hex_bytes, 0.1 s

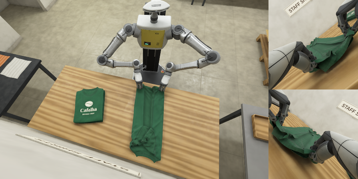R -5 1155 614, 4 91 -40, 10 -40 -91, 0, tips 17 40 134, 26 54 136, 8 56 138, -11 52 132. L 188 1154 585, -16 92 -37, 37 40 84, 0, tips 18 -46 132, 27 -55 136, 7 -51 135, -11 -51 132. Base. Camera 1220, -5 89 46, 100 6 0

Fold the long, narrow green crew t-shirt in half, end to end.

7FC80C7E2800800800FFF8008008008008008008008008008008008007F97F87E2800800800FFB800800800800800800800800800800800800800800800
